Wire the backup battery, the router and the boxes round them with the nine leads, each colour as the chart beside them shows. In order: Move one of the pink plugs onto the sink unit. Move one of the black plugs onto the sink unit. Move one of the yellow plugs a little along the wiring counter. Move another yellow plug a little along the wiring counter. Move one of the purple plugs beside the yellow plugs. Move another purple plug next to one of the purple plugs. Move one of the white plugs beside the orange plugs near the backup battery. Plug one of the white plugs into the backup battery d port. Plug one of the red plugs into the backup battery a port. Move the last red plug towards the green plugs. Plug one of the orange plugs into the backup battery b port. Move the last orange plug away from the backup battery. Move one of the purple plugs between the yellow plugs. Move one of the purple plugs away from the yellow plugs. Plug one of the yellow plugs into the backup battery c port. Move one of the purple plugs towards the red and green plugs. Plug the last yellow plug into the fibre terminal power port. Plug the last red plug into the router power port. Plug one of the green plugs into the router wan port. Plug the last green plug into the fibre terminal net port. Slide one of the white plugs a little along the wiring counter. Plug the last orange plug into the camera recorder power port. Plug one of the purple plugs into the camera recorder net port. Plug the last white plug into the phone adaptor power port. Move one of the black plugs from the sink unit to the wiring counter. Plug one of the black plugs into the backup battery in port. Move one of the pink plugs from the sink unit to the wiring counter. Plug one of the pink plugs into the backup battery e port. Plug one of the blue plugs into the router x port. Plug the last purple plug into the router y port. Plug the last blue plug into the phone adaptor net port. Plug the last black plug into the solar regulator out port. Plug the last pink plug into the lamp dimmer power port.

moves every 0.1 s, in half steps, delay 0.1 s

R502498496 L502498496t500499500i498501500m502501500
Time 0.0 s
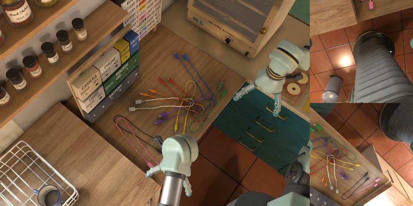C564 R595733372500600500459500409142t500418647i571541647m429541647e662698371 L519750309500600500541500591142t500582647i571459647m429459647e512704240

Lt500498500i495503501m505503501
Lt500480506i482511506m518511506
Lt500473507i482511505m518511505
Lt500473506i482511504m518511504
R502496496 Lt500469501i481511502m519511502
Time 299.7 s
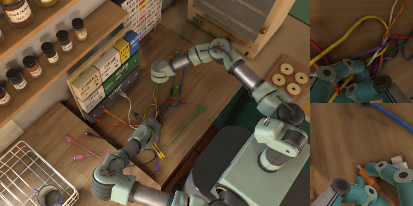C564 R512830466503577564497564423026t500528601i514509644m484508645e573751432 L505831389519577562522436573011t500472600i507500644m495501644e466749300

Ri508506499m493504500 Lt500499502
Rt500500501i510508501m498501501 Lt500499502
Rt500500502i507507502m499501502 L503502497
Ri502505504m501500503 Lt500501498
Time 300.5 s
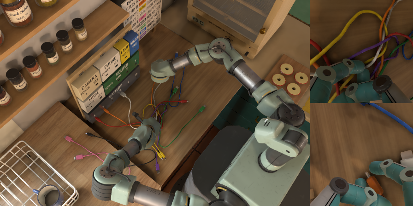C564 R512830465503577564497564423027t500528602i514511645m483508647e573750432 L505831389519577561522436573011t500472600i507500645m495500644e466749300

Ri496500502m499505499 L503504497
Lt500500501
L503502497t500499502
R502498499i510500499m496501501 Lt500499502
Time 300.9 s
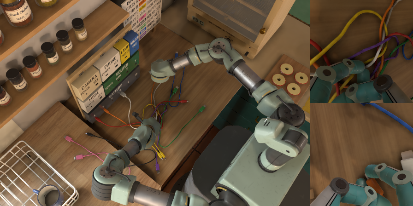C564 R512830465503577564497564423024t500528603i509509646m483510646e573751432 L505831389519577561522436573011t500472601i507500645m495501644e466749300

R500492494i511498499m494500501 L503492497
R501482489i512497499m492500502 L503482497t500500498
R502464480500498500500i507502500m492501502 L502464496500506500500t500501498
R504450471500496500500i501503501m500501501 L501452492500510500500
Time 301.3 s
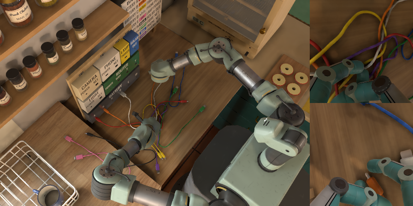C564 R512828464503577564497564423034t500528602i520507645m477510647e573749433 L505829389519577561522436574012t500472600i507498645m494498645e466747299

R505456475m504501500 L501458492500510500500
R504472483i498502501m506500499
Rm504500499 L505490496
Lt500500501
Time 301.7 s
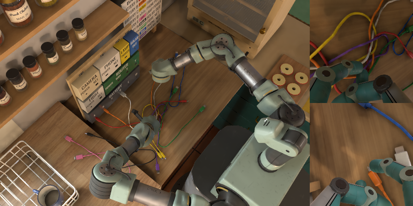C564 R513823461501577564498564423032t500528602i519511646m481510647e574745433 L505824388522577560526436572011t500472600i507498645m494498645e467740299

Lt500499502
R503494497500498500500 L502496496500502500500t500499502
R507482489500492500500 L502490493500510500500
R510472484500486500500 L503482487500518500500t500500498e511452517
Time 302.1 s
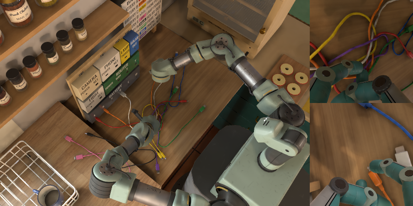C564 R513822461501577564499564423032t500528603i519511646m481511647e575744433 L505824388523577560526436572012t500472602i507498645m494498645e467739300

R511468483500482500500 L501480486500520500500e516436523
R513470484501480502500 L498482486501520502500t500501498e515442518
R512474487500480500500 L500484487501520502500e512462514
R511474488500480500500 L500486487501520502500e498496491
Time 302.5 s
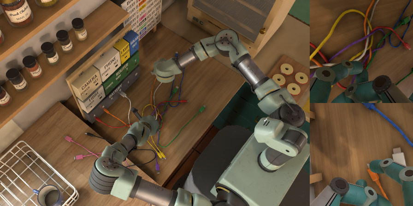C564 R514818459494577564507564423032t500528602i519511646m481511647e579740436 L505821386529577557535436569012t500472600i507498645m494498645e469730301

R512474487500480500500 L504486486500522500500t500500501e486528470
R517468483500472500500 L505484478500530500500
R523460478500464500500 L504482471499540498500t500499502
R528454474500456500500 L502478465500548497500t500499502
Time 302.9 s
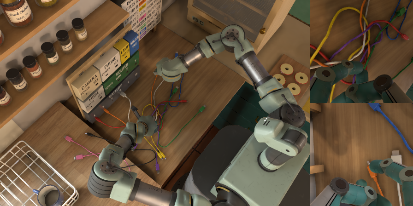C564 R516814457485577562518564425032t500528603i519511646m481511647e585736439 L505819383537577552545436563012t500472601i507498645m494498645e466735296

R531452471500452500500 L500478463502552499500
R531454471500452500500 L500478463502554499500t500501498
R531454471500452500500 L499480464502554499500
R531456471500452500500 L497482466502554499500t500501498
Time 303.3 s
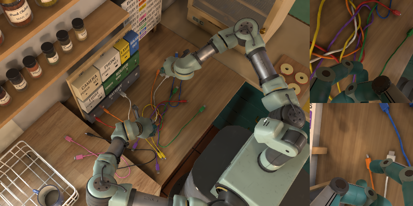C564 R520807452470577556537564432032t500528602i519511646m481511647e598731442 L505816377550577540560436548012t500472600i507498645m494498645e464743290

R532456470500450500500 L497484466502554499500
R531456469501450502500e583482511 L496484464500554500500
R533456467501450502500e582480507 L498486463500554500500t500500501
R533458467500452500500e580486506 L498488463500554500500
